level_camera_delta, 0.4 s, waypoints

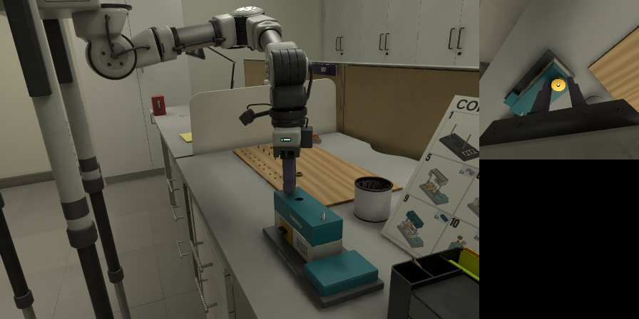R 83 268 618, 0 100 0, 22 0 98, 32. Base. Camera 382, -2 32 95, 100 7 0

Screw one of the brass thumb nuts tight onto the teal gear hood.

R499500500499396500500 B500500500
